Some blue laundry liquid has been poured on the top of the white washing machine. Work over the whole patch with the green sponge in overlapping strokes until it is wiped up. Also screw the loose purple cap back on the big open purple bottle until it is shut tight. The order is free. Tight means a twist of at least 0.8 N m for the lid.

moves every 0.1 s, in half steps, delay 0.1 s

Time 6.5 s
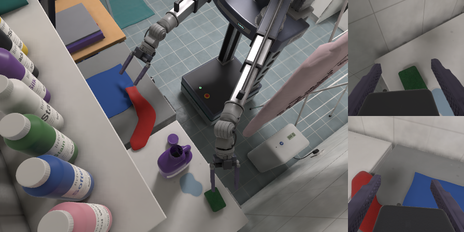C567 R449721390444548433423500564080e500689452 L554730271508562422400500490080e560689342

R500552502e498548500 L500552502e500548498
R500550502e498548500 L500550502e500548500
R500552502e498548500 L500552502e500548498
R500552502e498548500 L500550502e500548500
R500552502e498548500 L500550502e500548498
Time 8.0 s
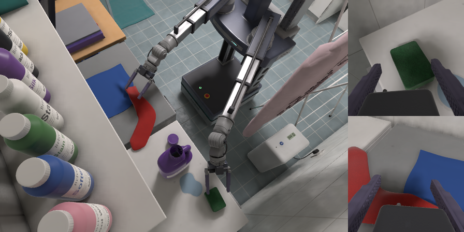C567 R449753390443547432423500564080e501724453 L554762271508561421400500490080e560724343

hold
hold
L500498502
R500506502e498510502 L500506502e500510500
R500518502e498520502 L500516502e500520500
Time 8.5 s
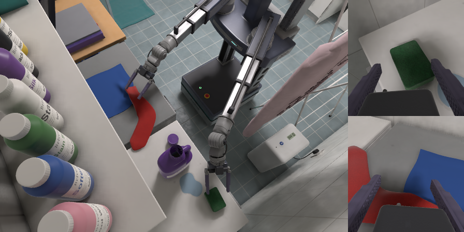C567 R449754391443547432423500564080e501724452 L554763271508561421400500490080e560724343

R500522502e498524502 L500520502e500524500
R500514502e498516500 L500512502e498516500
R500502502
hold
hold
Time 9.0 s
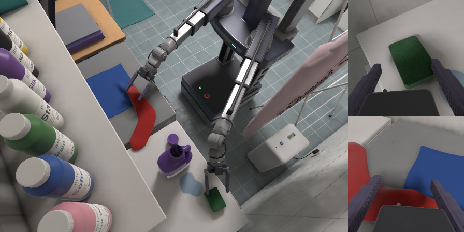C567 R449757391443547432423500564080e501728453 L554766271508561421400500490080e560728343

hold
L501496490500492500500
L503496477500484500500
L503496461500474500500
L506496455500468500500
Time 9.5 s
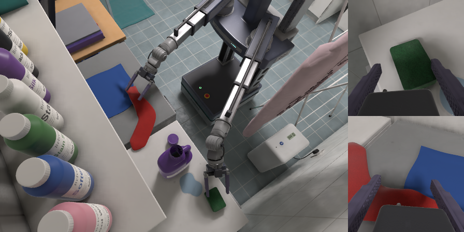C567 R449757391443547432423500564080e501728453 L554766268514561422401500483080e558728340

L504496453500464500500
L505500459502466502500
L501508476506476503500
L497518494511486505500
L493524511515492506500
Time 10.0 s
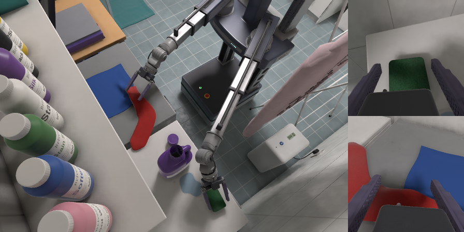C567 R449757390443547432423500564080e501728453 L555768258532563429409500459080e547728326

L490526519517498508500
L491526521517500508500
L492522519515500506500
L494514515511500505500
L496510513507500505500
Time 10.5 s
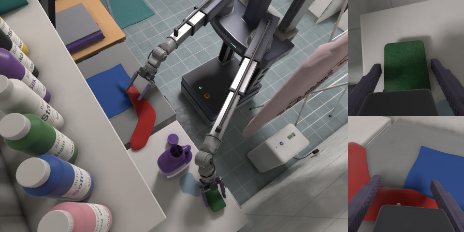C567 R449757391443547432423500564080e501728453 L553774262529574439410500457080e546728323

L499504508504500503500
hold
hold
L498496502500500500460
hold
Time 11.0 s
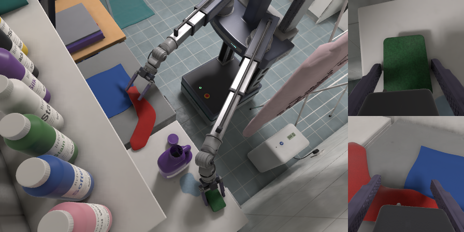C567 R449757391443547432423500564080e501728453 L552775263528576441410500457080e546728322

hold
hold
hold
hold
hold
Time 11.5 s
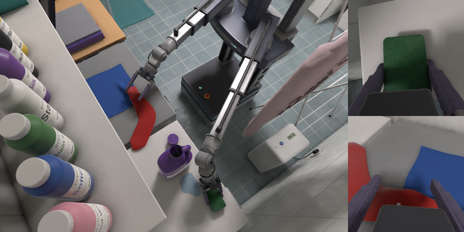C567 R449757391443547432423500564080e501728453 L552775263528576441410500457058e546728322

hold
hold
L500498500500500500496
hold
hold
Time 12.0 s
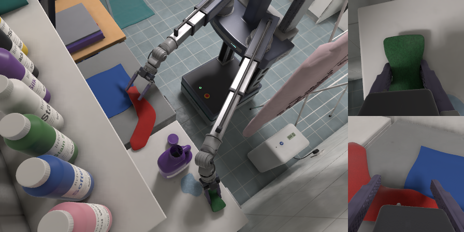C567 R449757391443547432423500564080e501728453 L552775263528576441410500457042e546728322

hold
hold
hold
L500496502500500500496
L503490496496502499509
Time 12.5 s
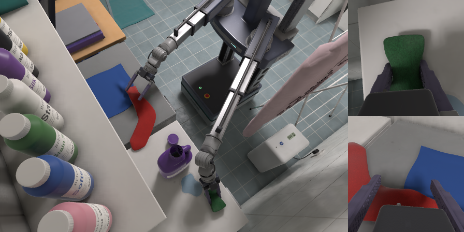C567 R449757391443547432423500564080e501728453 L552775263528576441410500457039e546728322

L506478485487504496500
L506478485
hold
hold
L502492500498500498500
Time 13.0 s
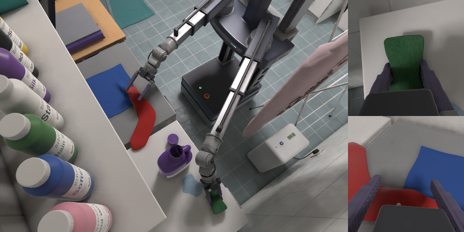C567 R449757391443547432423500564080e501728453 L553773261529571436409499458042e547728323

L503486496494502497500
L502470484485512494500
L497458478479522491500
L480464486481536492500
L460476501490546497500
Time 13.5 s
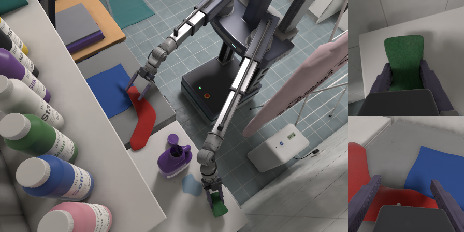C567 R449757391443547432423500564080e501728453 L553768257525563427405500468042e548728325

L447488511494552499500
L443492515496554501500
L442492517498556500500
L442494519498556500500
L444494523498556500500
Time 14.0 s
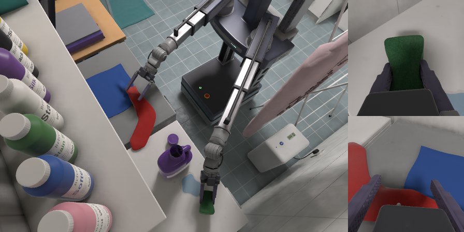C567 R449757391443547432423500564080e501728453 L541766259494560420400500508042e556728332

L445494527498556500500
L450496533500556500500
L452500538502556500500
L455500544502556500500
L456500548502556500500
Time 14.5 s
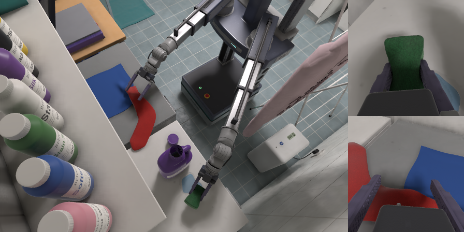C567 R449757391443547432423500564080e501728453 L527766267455560434417500556042e564728332

L456502550502556498500
L458502548502556498500
L462504547503552496500
L467508542503546496500
L476512533505534491500
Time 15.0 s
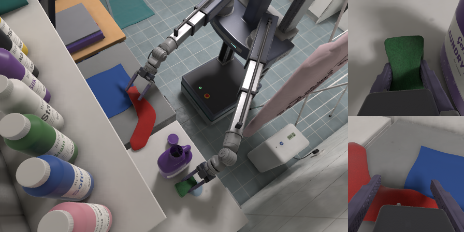C567 R449757391443547432423500564080e501728453 L517767278432562461450500587042e568728327

L485512522505522491500
L494508513
L499500506502504498500
L500498502
hold
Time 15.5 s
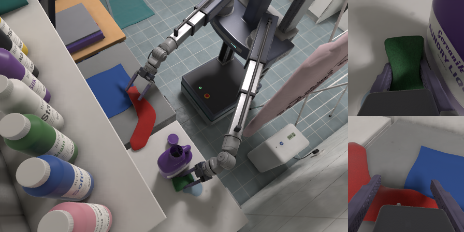C567 R449757391443547432423500564080e501728453 L514770282430566472463500593042e567728323

hold
hold
L500504502501500496500
L502512502503500492500
L504522501506500485500
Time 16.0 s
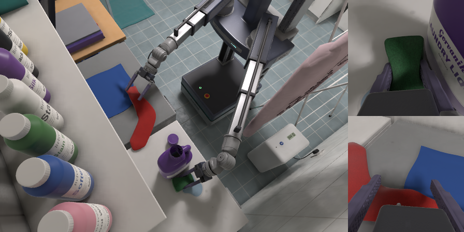C567 R449757391443547432423500564080e501728453 L514771282432568473463500593042e566728323

L504526501506498483500
L506522497506494483500
L509514491504492487500
L514508484503488494497
L518502480502484498500
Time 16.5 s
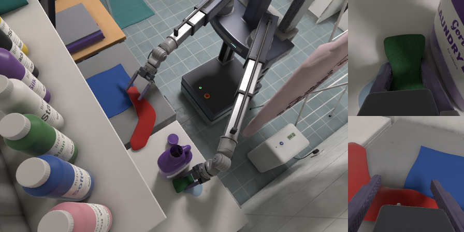C567 R449757391443547432423500564080e501728453 L515776281441576474459500591042e562728321

L519500475500480498500
L519500473498480498500
L519500473498480498500
L521498475500480498500
L523498475500480500500
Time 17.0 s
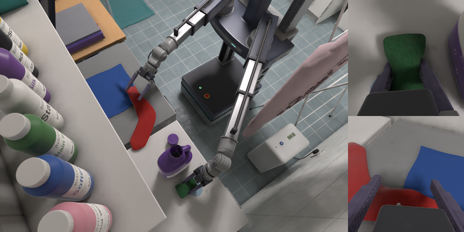C567 R449757391443547432423500564080e501728453 L519776276446577465446500584041e562728321

L525498475500480498500
L527498474498480498500
L525498477498480498500
L527498476498478500500
L527496476498478500500
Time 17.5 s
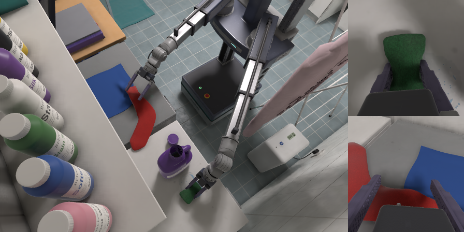C567 R449757391443547432423500564080e501728453 L524776270453577457432500574041e563728321

L527486476493480505500
L529476474489480509500
L541474471487472510500
L552480467491466505500
L551498473500468500500
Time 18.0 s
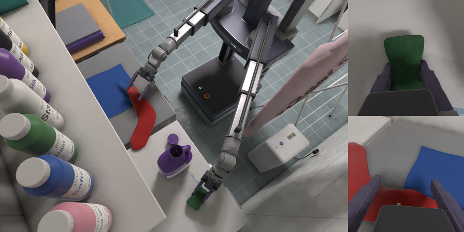C567 R449757390443547432423500564080e501728453 L533773264459571443419500558041e567728322

L538512481509478495500
L513518494513492492500
L493514507511504493500
L478508515505512495500
L468502520504518498500
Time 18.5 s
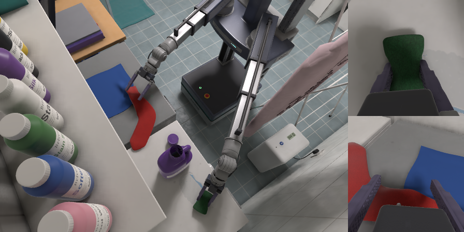C567 R449757391443547432423500564080e501728453 L538776261468576444413500550041e567728320

L463500523502522500500
L459500527502524500500
L458498534500528500500
L456498538500530500500
L457494540498530502500
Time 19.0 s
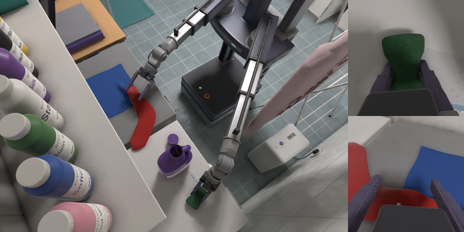C567 R449757391443547432423500564080e501728453 L530776266459577451424501565041e565728320

L461488539497528506500
L469476540491528511500
L481468545488526516500
L495470557490528513500
L503480568495530509500
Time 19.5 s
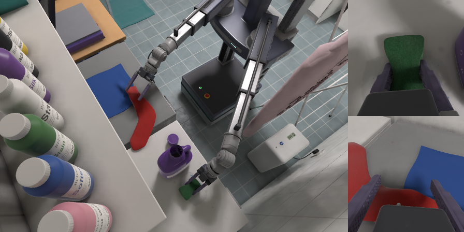C567 R449757391443547432423500564080e501728453 L522772276443570458441500581041e567728325

L506490566499528504500
L507494554500522502500
L504496532500512500500
hold
hold
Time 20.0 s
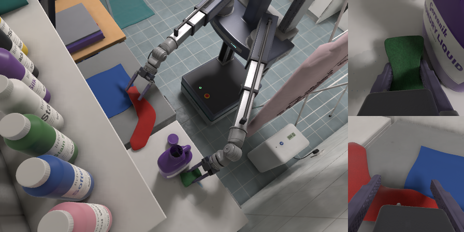C567 R449757391443547432423500564080e501728453 L524771288434568468456500590041e573728332

hold
hold
hold
hold
hold
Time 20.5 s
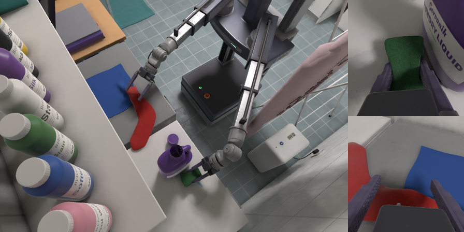C567 R449757390443547432423500564080e501728453 L524771288434568468456500590041e573728332

L501506504501500496500
L502514504505500489500
L504522503508498485500
L508522499508496485500
L513516490507490489500
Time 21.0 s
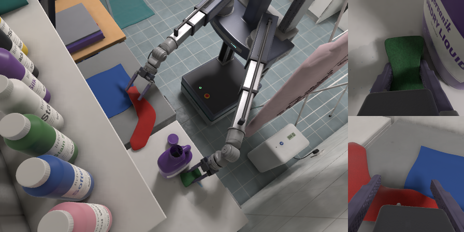C567 R449757391443547432423500564080e501728453 L524774289439574470456500590041e571728331

L518508482503486494500
L521504473499482496500
L523500471500480498500
L522500469500480498500
L522498469500478498500
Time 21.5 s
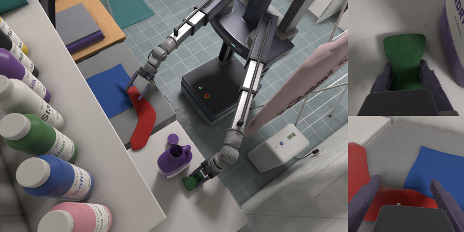C567 R449757391443547432423500564080e501728453 L527776284446577466446500584041e570728329

L523498471500478498500
L525498473500476500500
L527498472500474500500
L527498474498474498500
L527498474498474498500
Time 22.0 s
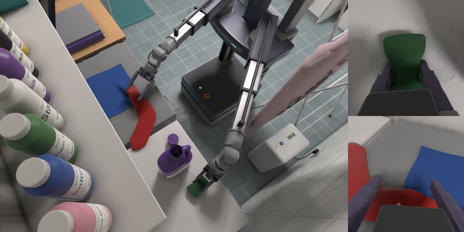C567 R449757391443547432423500564080e501728453 L533776277454577455429499571041e571728329

L527498472500474498500
L530498470500472500500
L534498469500468498500
L538498469500466498500
L536498469500468498500
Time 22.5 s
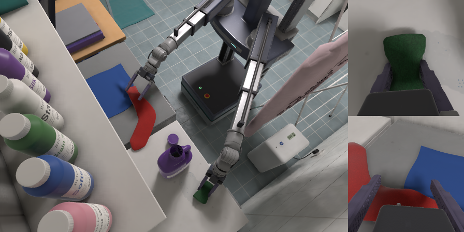C567 R449757391443547432423500564080e501728453 L540776271466577446415500552041e570728328

L526498466500476500500
L512498466500484500500
L496498466500496498500
L482498468500506498500
L469498482500516500500
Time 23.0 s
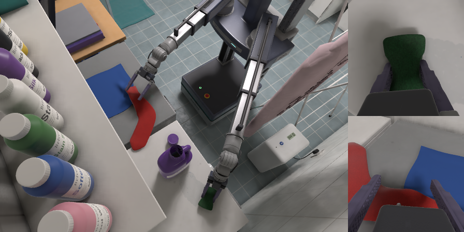C567 R449757391443547432423500564080e501728453 L543776263474577442409500540041e569728324

L462498499500522500500
L454498520500530500500
L450498535500536500500
L451496543500538500500
L455496546500538500500
